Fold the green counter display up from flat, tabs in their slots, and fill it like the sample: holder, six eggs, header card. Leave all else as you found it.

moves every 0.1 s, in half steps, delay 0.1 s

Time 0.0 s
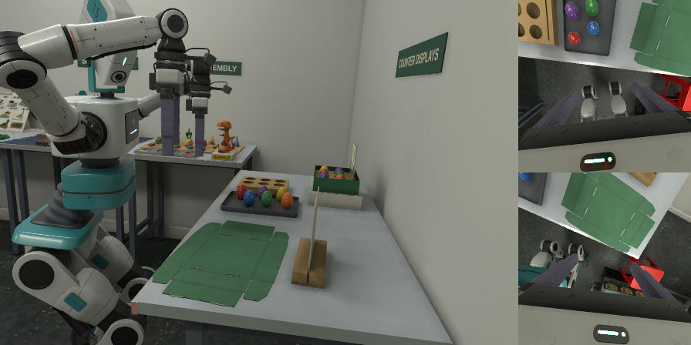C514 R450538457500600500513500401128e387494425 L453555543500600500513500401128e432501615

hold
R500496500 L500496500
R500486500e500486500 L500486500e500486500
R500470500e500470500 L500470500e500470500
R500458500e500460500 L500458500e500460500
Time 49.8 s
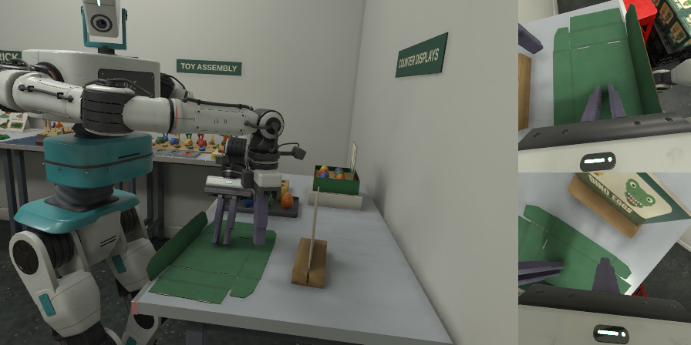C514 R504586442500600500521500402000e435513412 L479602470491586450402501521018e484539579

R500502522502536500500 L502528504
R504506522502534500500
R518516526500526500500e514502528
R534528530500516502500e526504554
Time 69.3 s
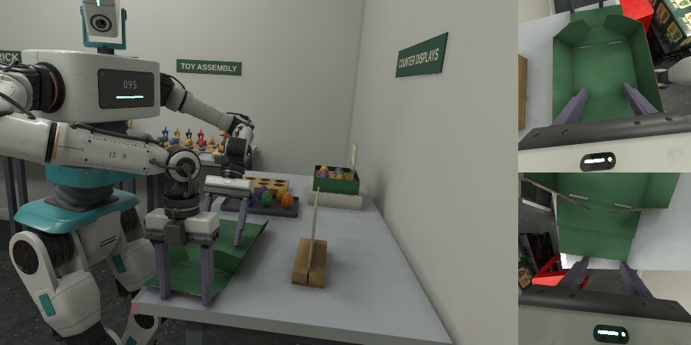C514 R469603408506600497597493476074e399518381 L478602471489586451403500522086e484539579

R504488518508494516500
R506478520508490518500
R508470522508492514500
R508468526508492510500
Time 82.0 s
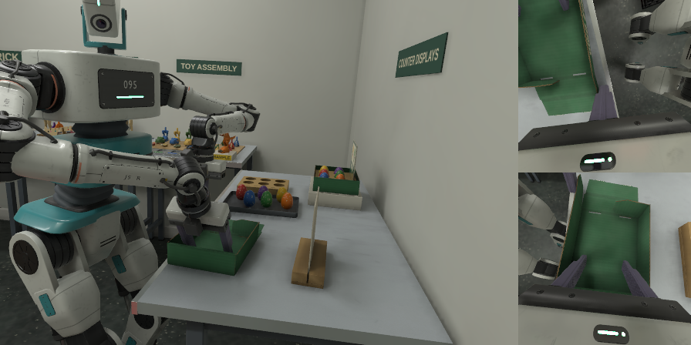C514 R475602457513586550597500475086e403528385 L465598506500600500402500522000e489528577

L562500456
L538500436e510492444
L514500426
L490500432
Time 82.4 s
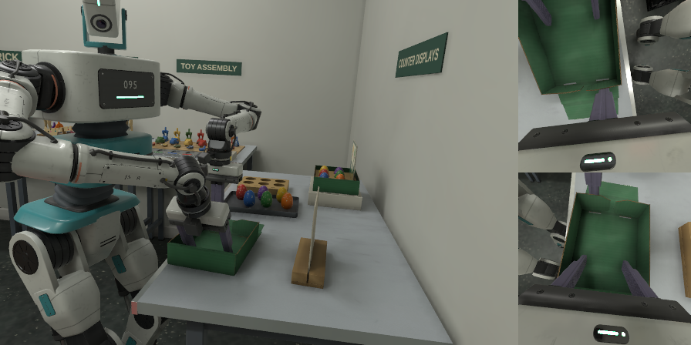C514 R475602457513586550597500475086e403528385 L474597493499600500402499522000e490526566

L470500444
L460498460
L460496476
L472498490
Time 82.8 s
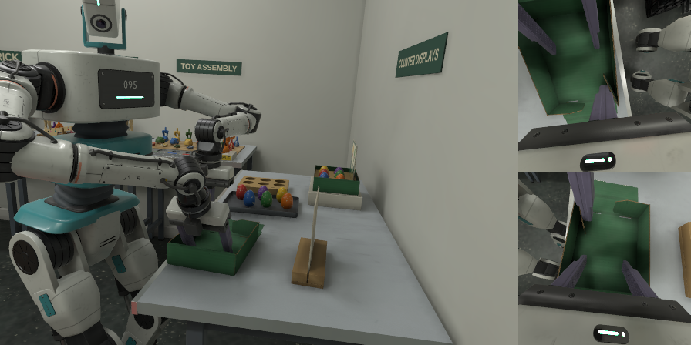C514 R475602457513586550597500475086e403528385 L467597484500600500402500522000e490528557

L490498500
L510488508
L532472516
L548456528
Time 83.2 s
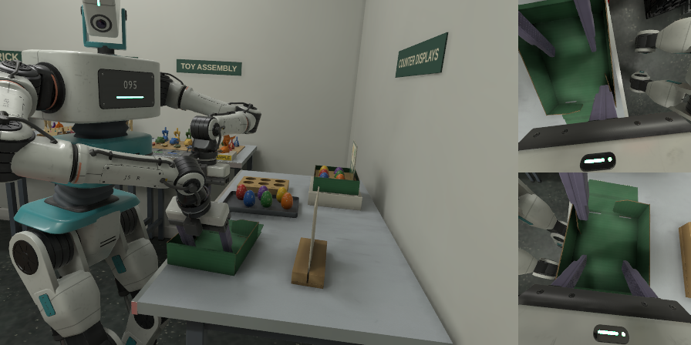C514 R475602457513586550597500475086e403528385 L468593485500600500402500522000e490526557

L550452542500500500540
L554468554496500502540
L560488564490500504540
L562498568488500504540
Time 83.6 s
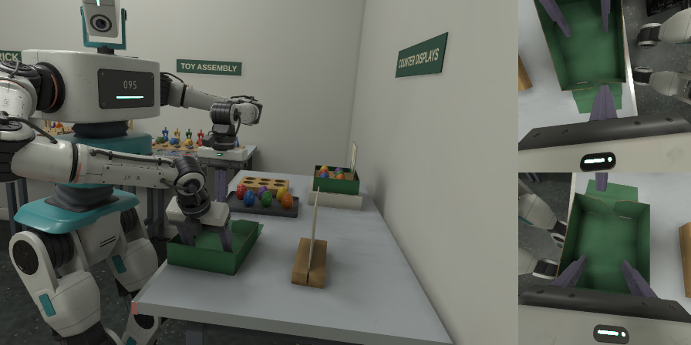C514 R475602457513586550597500475086e403528385 L478586495499600497402500522000e491522568

L562500566488500502540
L560500566490500502540e472488592
L554500564492500502540e470486582
L540506556496500502536e474490562
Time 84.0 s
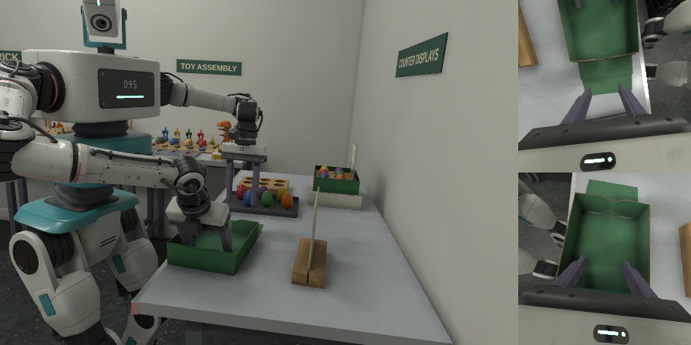C514 R475602457513586550597500475086e403527385 L491585511497599488402500522074e486520591

L524512546
L512508526
hold
hold
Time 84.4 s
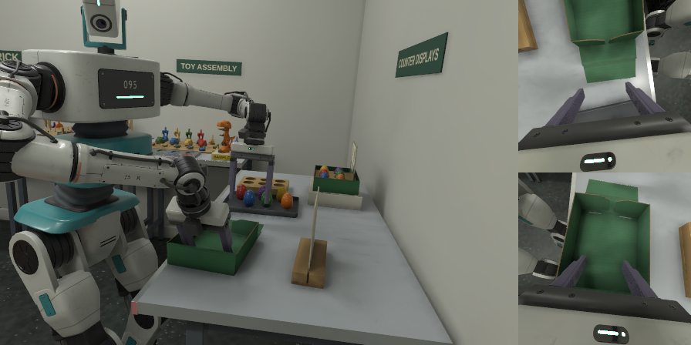C514 R475602457513586550597500475086e403528385 L496587519497599486403500522100e481519601

hold
hold
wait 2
L504530500506500496474
L508560502514498494500
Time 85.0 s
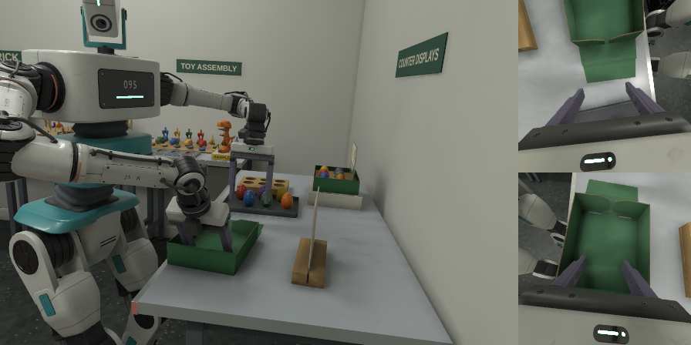C514 R475602457513586550597500475086e403528385 L496587519497599487402500522100e482520600

L508572502518498494500
L506566502516500494500
L504546502
L502524500502498500500
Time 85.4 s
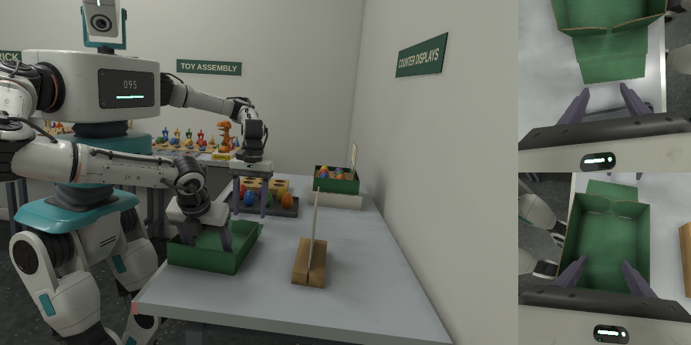C514 R475602457513586550597500475086e403528385 L497602519502600499402502522074e484525593

R492526500 L498510490502496500500
R494524504 L496504480500494500500
L496502480500496508500
L496500482500500514500
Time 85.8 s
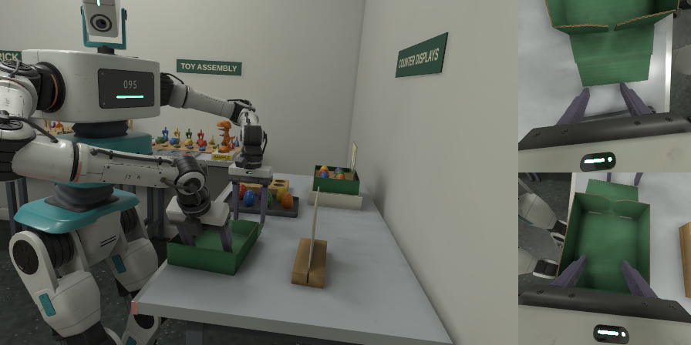C514 R475602457513586549597500475086e404527385 L497603519500600501402500519073e485526591

L498500482498508512500
L498502482496516508500
L498504484492514492500
L496504484488506476500
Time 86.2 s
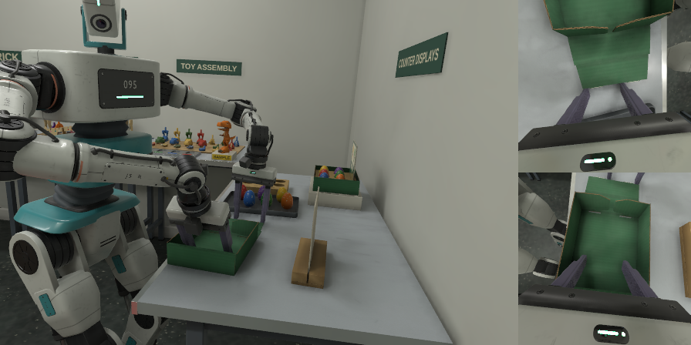C514 R475602457513586549597500475086e404527385 L497603518496600503403495525073e485526590

L494498486490496482500
L494496486494490496500
L494494484498496508500
L494486482500506518500e510488482
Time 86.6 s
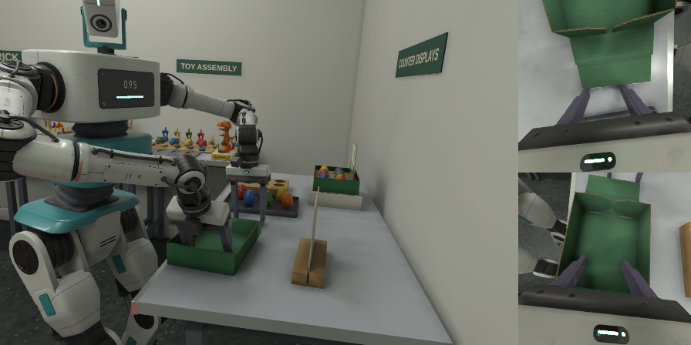C514 R475602456513586549597500475086e404527385 L497603518506600501403506522073e485526591

L494476478500508520500
L496468476500508518500
L494468472498508514500
L494472470498508508500
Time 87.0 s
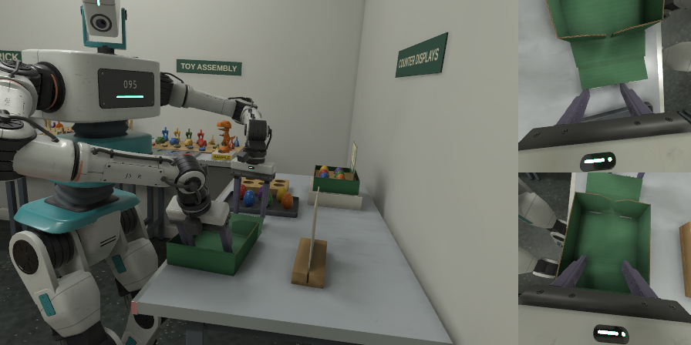C514 R475602456513586549597500475086e404527385 L496597515494600503404493526073e487523586

L494482470500506506500
L494496470500502506500
L494514474500498510500
L496530480502496514500
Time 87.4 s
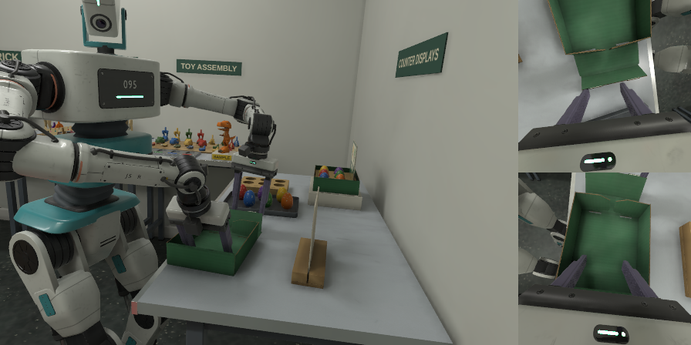C514 R475602456513586549597500475086e404527385 L495594509489599503405489528074e489524580

L498536486504496514500
L500534490504498512500
L500520490502504510500
L500512490504506508505
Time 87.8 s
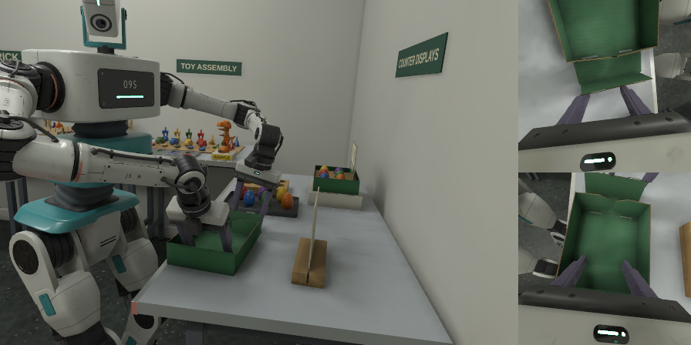C514 R475602456513586549597500475086e404527385 L494600506480598505406479526074e489527574

L498498490506504508500
L496490490508502506509
L498482488512498506500
L496474486516496506507
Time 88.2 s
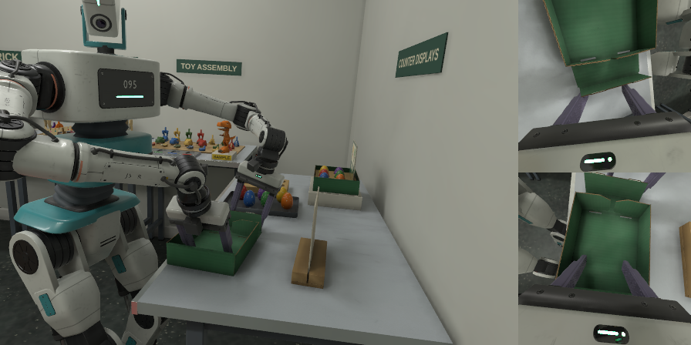C514 R475602456513586549597500475086e404527385 L494599506474596513407472525082e490526568

L494470482512494508500
L490470478506490508505
L486472472498486508500
L486472466490484506506
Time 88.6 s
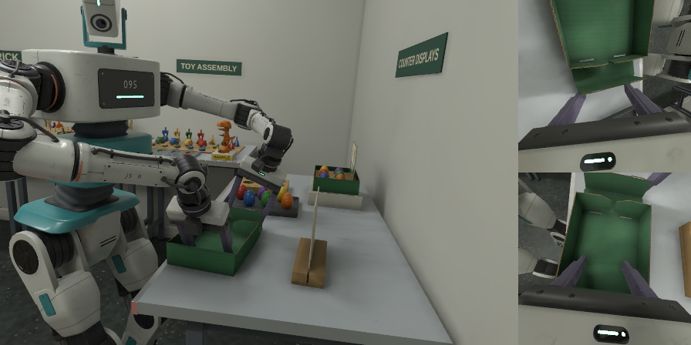C514 R475602456513586549597500475086e404527385 L492593503468593520407465515094e491524561

R492524504 L482474460486482504500
R492526502 L480478454486480500505e502492510
R492526500 L480486456486480500500
R492526498 L484492460486484500500
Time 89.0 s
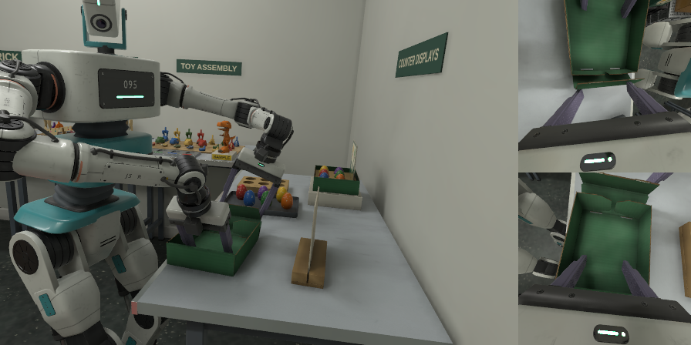C514 R475602456513586549597500475086e404527385 L489588497466594509406465505105e491523563

L492496474490490502500
L498498490
hold
hold
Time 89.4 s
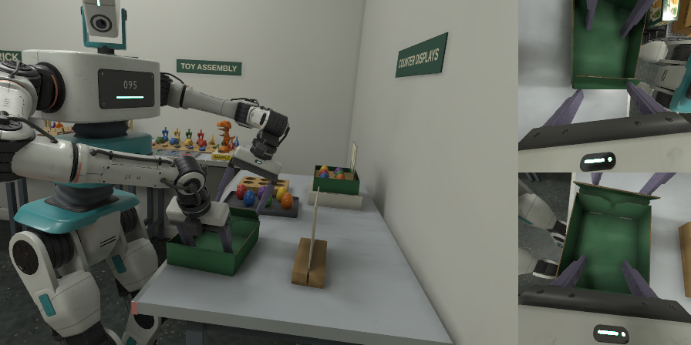C514 R475602456513586550597500475086e403528385 L487587491465594500406465499105e491524564

hold
hold
hold
L500502500
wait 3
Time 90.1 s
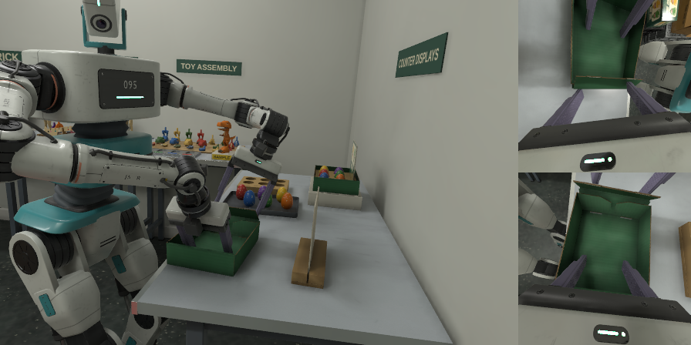C514 R475602456513586550597500475086e403528385 L487587491465594499406465499105e491524564

R492528498 L498506494504490486500
L496512488506480474500
R492530496 L496516486506480470500
L498518490506486468500
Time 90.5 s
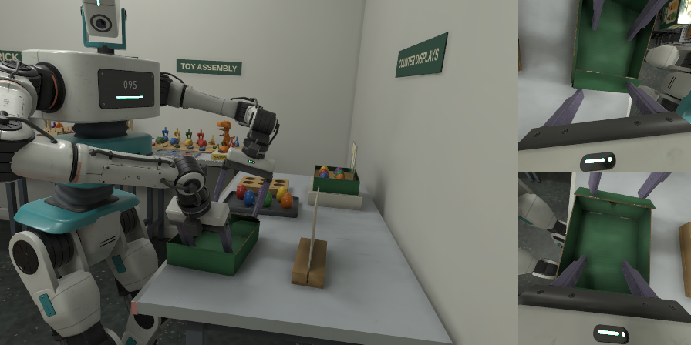C514 R475602456513586550597500475086e403528385 L486589489481598500403481487105e491523564

L500518492508490468500
L500516494510494470500
R492532494 L502516498510498472500
R490532492 L502518500510502474500
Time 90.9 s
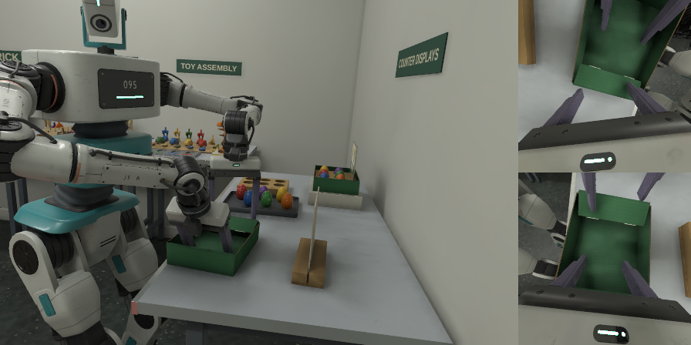C514 R475602456513586550597500475086e403528385 L485591488502600505402503482104e492522560

R490532490 L504518502510506474500
Re500500500 L504516506510510476500
L504506508508512476500
L506498508506514478500
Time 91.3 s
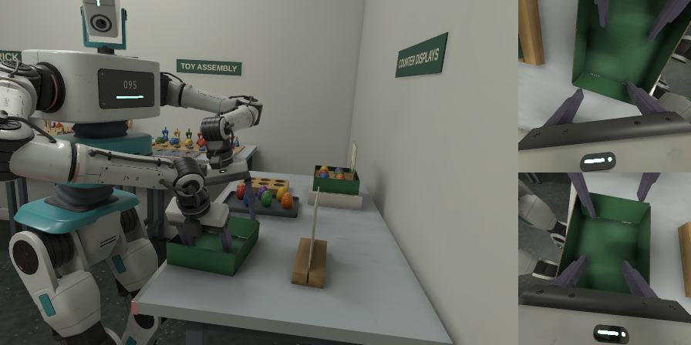C514 R475602456513585551597500475086e403527385 L485593488524597510404525488105e491521553

R490534488 L506496506504522484500
L506498506504530488500e504482506
R490534486 L506502510506534496500
L508504512506530502500
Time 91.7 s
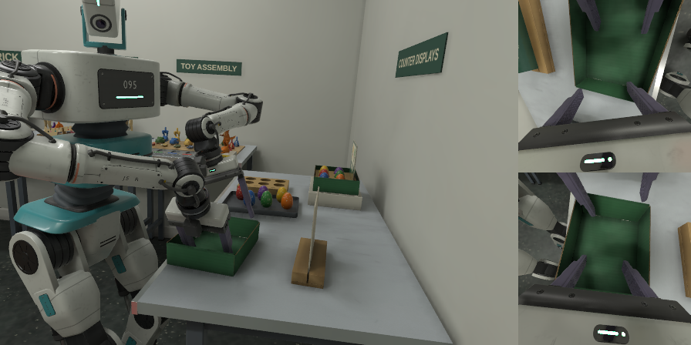C514 R475602456513585551597500475086e403527385 L485592488534594505406534504105e491519553

L508502514506518502500
L508502514508508502500
hold
hold
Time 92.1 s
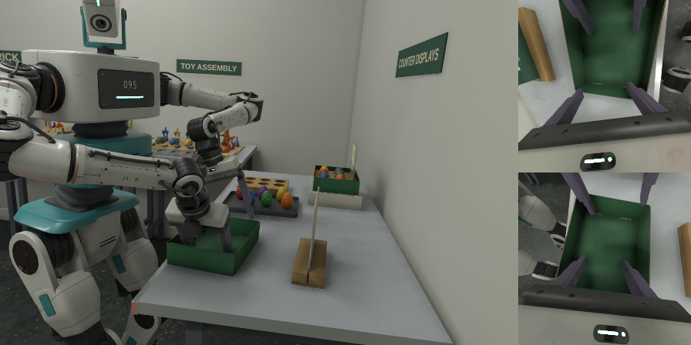C514 R475602456514585552597500475086e403527385 L485593487532595501406532513105e492518556

hold
L506508512510504504500
L504516510510504510500
L504524510510502514500
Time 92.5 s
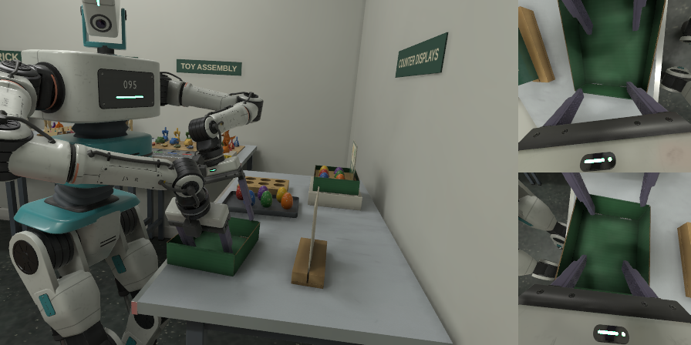C514 R475602456514585551597500475086e403527385 L485593487529596502405529513104e492518556

R490534488 L504528512510502514500
L504534512510502514500
L504536512
L504532512508502512500
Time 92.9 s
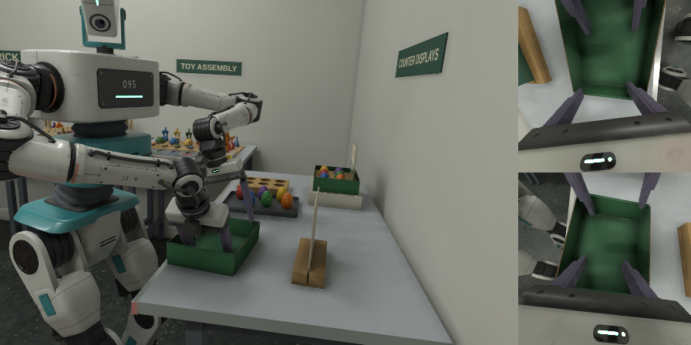C514 R475602456514585551597500474086e403527385 L485594487527596503405526514104e492519556

hold
hold
hold
hold
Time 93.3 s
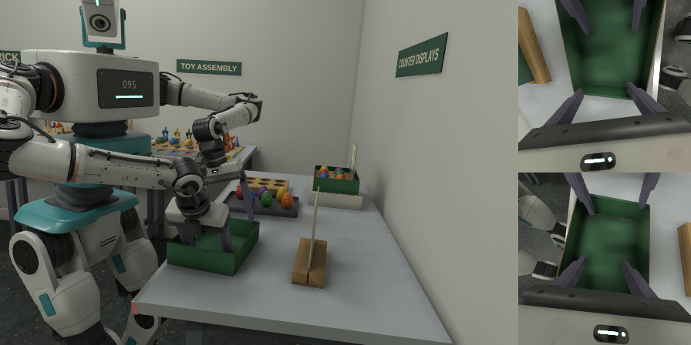C514 R475602456514585551597500474086e403527385 L485594487527596503405527514104e492519555

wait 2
L502510508502500514500
R490532492 L502486504500500516500
R492530494 L502466498500500524500
R492530496 L500452496500500532509
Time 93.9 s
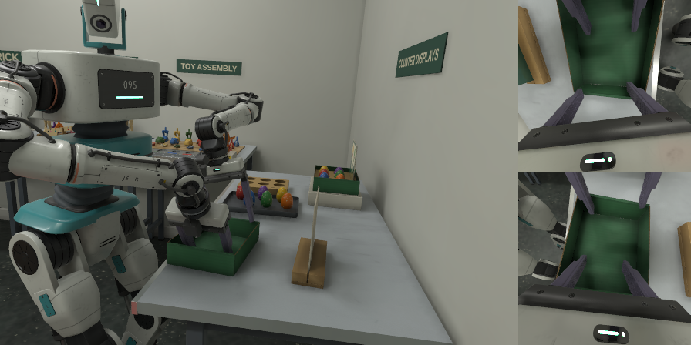C514 R475602456513585551597500474086e403527385 L485592487522598502403521513105e492518558

L502448506498502532500
R494528498 L508452526498502528500
R498522506496496502500 L514462556498500516500
R504516512 L520472582e494478588
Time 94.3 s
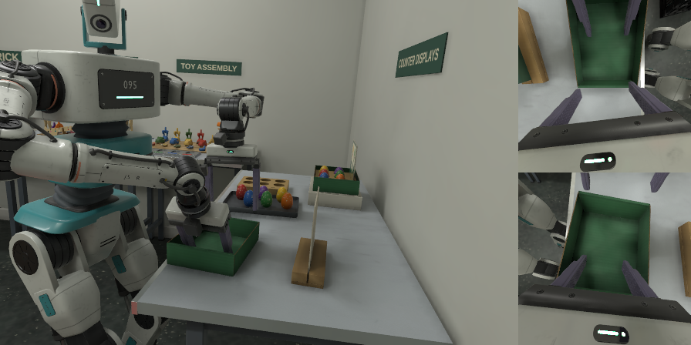C514 R475602456513586550597500475086e404527385 L486580491501600500401501513114e492514569

R514514512 L522486596
R520514506498498500500 L522498600502500502500
R524514500498498500500 L522502600
R522512496 L524502600
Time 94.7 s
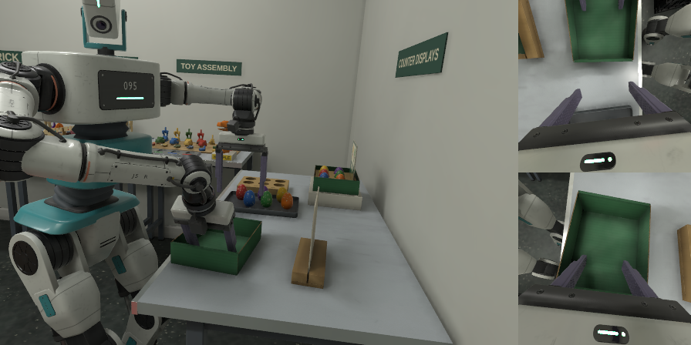C514 R478602458512586549597500476086e407527387 L490577510500600499401500513114e489512585

R510498498 L524502602
R494478496 L522502602
R490442486496500500500e488462484 L522502600
R490418470494500500514e488448482 L520502600
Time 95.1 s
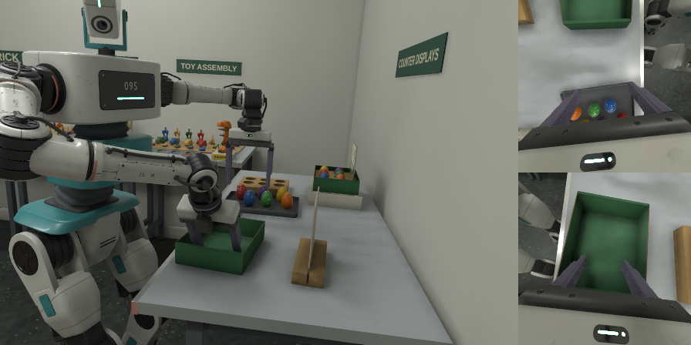C514 R480600457512586549597500477086e408527387 L495577533500600500401500513114e479512607

R492420452494500502500 L520502602
R490432438496500502500 L522502602
R486450422496500502500 L522502600
R482464408 L522500600
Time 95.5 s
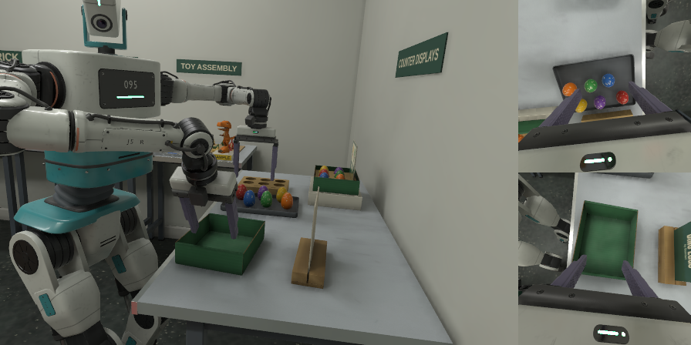C514 R477582447512588545597499476086e403517383 L499577556500600500401500513114e464510622

R482472402496500502500 L522500600
R482474400e464476484 L522502602
R484472400496498502500e470478488 L522502602
R484474408496498502500e476488492 L522504600
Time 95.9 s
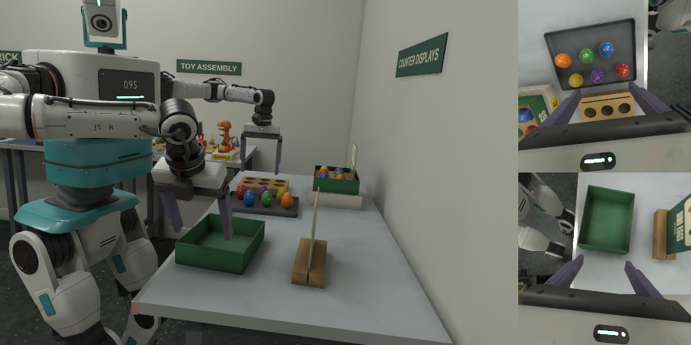C514 R473574423511590543597500476100e392512378 L505578581500600500401500513114e448507633

R490486444 L520516592
R496496482 L516526578
L512528550
L506526524
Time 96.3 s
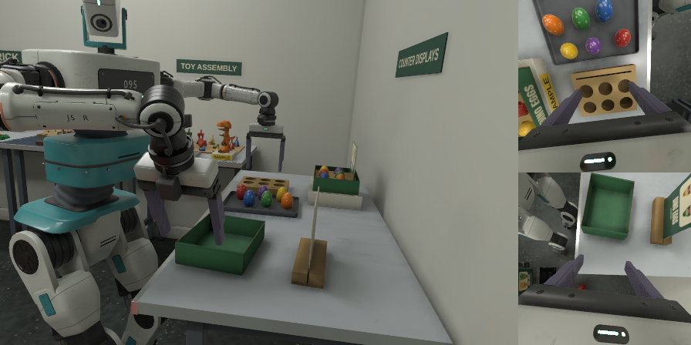C514 R471571413510590542597500477100e390511377 L508581599499600500401500513114e443506635

L502516508
hold
hold
hold
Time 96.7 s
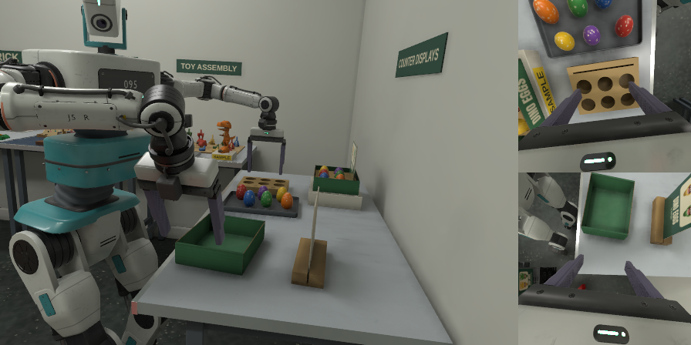C514 R471571413510590541597500477100e390511377 L509584602500600500401500513114e442506635

hold
hold
hold
L498500500
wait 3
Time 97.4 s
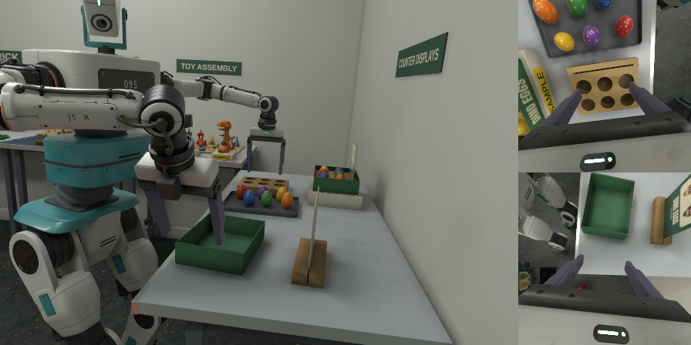C514 R471571413510590541597500477100e390511377 L509584602500600500401500513114e442506635

R456500512500516500500 L498532502
R412500524500532500500 L498564502
R396498526500538500500 L498566500
R404500524500536500500 L500556500500500500468
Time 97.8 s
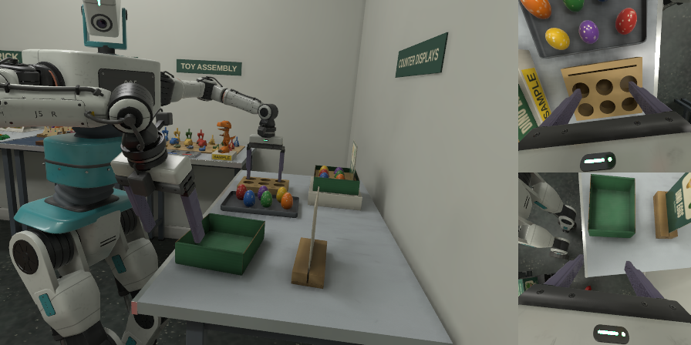C514 R459571416516591539593500462100e378511374 L508593602500600500401500513114e443506635

R442500516500522500500 L500538500
R480500506 L500518500
R498502502502500502500
R500502500 L500502500
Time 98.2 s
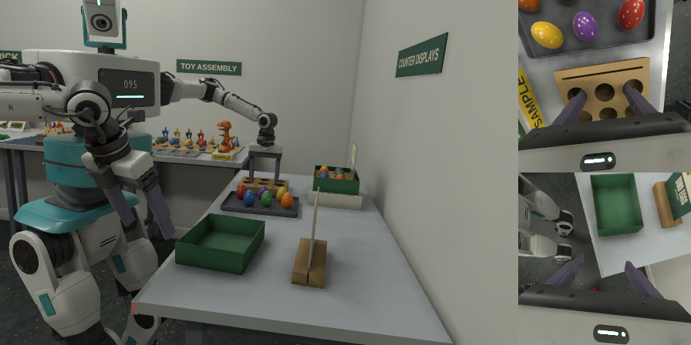C514 R449571419522591536586499450100e362510374 L508600602499600500401499513085e445507634

hold
L500502500500500498496
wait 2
L498464494500496500500
L498424486500490500500
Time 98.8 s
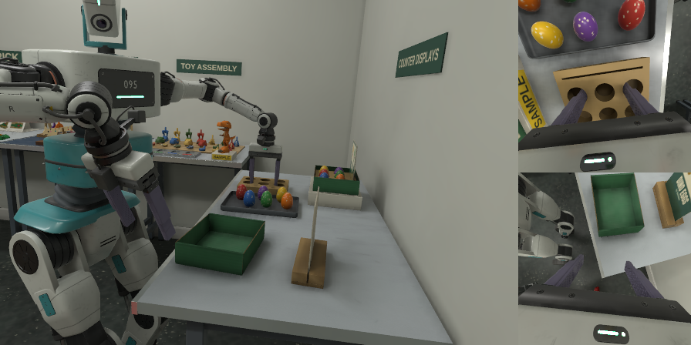C514 R449571419521591537587500450100e362510374 L508600602500600500401500513085e445507634

L496408474500480500500e490500506
Re500494500 L494414460500472500500e502504500
L492432442500470500500
L490454428498468500500
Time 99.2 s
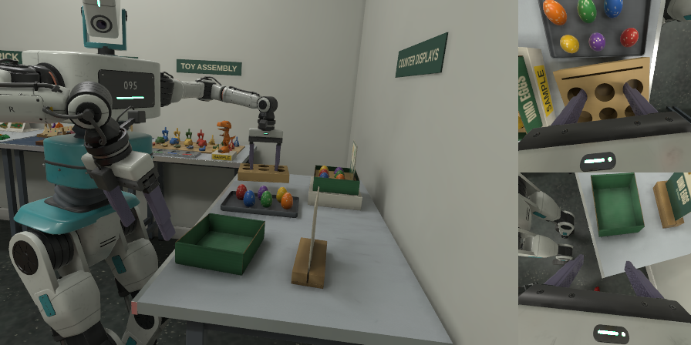C514 R449571419521591537587500450100e362509374 L508580595501600500400501495085e444507634

L488476414498468500500
L488492402500468502500
L486500398500468502500
L486502398498468500500e562506462
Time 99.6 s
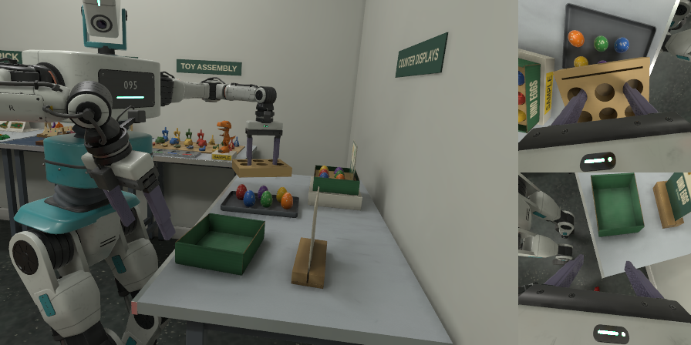C514 R449571419521591537587500450100e362509374 L505575575500600501404500471085e456509629

L486500398498468500500e564502456
L486500398500468500500e566502448
R500500500 L486500398500468500500
L486500398498468500500
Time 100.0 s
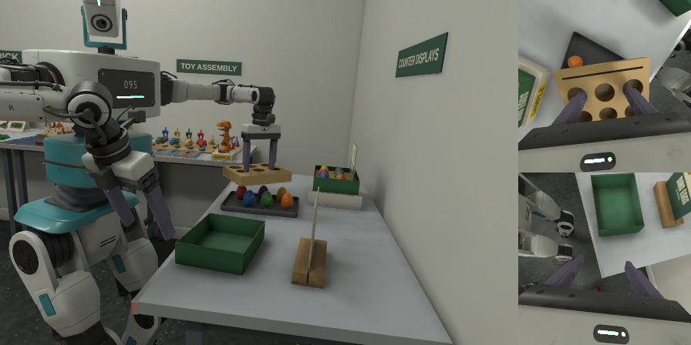C514 R449571419521591536587500450100e362509374 L502575552500600501414501448085e470509617

L486500398498466500500
L486498398498466500500
L486498398498468500500e552498416
L486500398498468500500
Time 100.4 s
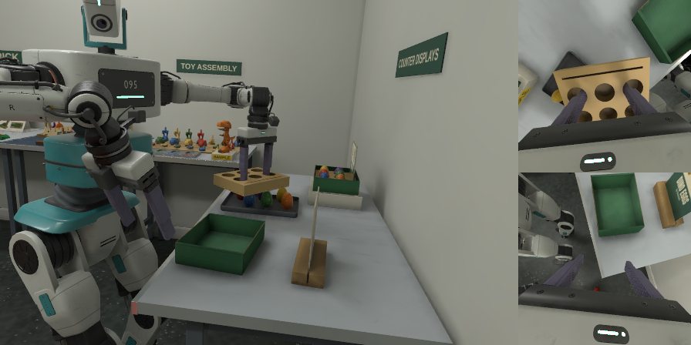C514 R449571419521591536587500450100e362509374 L499575532500600500428500430085e480511604

L486500400500468500500
L486500398500468500500
L486498398498468500500
L486498398498468500500
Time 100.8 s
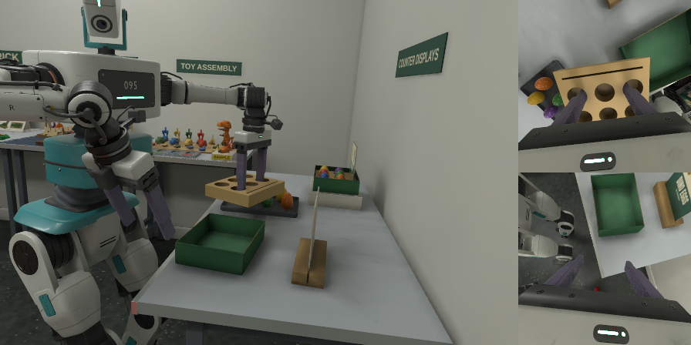C514 R449571419521591536587500450100e362509374 L496576509500600501448501415085e490511583

L486500400498468500500
L486504402498470498500e504498406
L488516408498478498500e498500416
L490526422498488500500
